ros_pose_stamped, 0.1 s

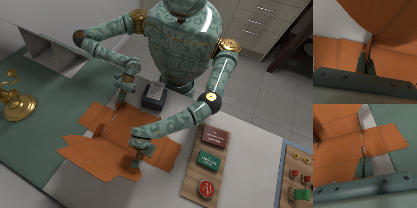R 515 -153 53, 82 1 -58, 1 -100 -1, 2. L 683 88 37, 8 0 -100, 0 -100 0, 2. Base. Camera 792 211 803, -42 -21 -88, -47 88 1
right_pose: {position: {x: 0.5147, y: -0.1531, z: 0.0526}, orientation: {x: -0.888, y: 0.000, z: -0.459, w: 0.005}}
right_gripper: {position: 0.0021}
left_pose: {position: {x: 0.6829, y: 0.0885, z: 0.0369}, orientation: {x: 0.999, y: 0.001, z: 0.038, w: 0.001}}
left_gripper: {position: 0.0023}
base: {forward: 0.0000, left: 0.0000, turn_left: 0.000}

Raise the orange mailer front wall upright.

right_pose: {position: {x: 0.5178, y: -0.1537, z: 0.0535}, orientation: {x: -0.900, y: 0.000, z: -0.435, w: 0.005}}
right_gripper: {position: 0.0001}
left_pose: {position: {x: 0.6833, y: 0.0886, z: 0.0365}, orientation: {x: 0.999, y: 0.000, z: 0.041, w: 0.000}}
left_gripper: {position: 0.0001}
base: {forward: 0.0001, left: 0.0001, turn_left: 0.000}
